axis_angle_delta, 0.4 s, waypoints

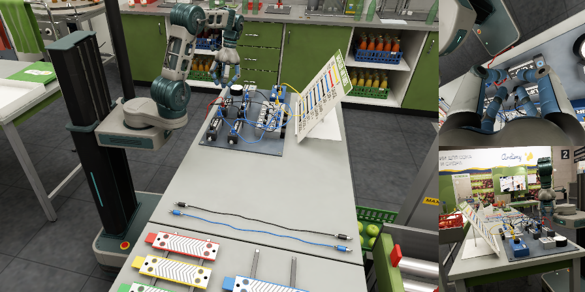R 369 244 998, -13 -20 -97, 97 20 -17, 36, tips 0 -28 157, 27 0 158, 0 27 158, -27 0 158. Base. Camera 572 -1043 1584, -14 80 -59, 99 17 -1

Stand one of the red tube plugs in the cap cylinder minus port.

position: -0.2 -0.3 0.1; rotation: 0.31 -0.26 -0.91 2.7; gripper: 3.1; thumb: 0.0 0.4 0.0; index: -0.4 0.0 0.0; middle: 0.0 -0.4 0.0; ring: 0.4 0.0 0.0
base: 0.0 0.0 0.0
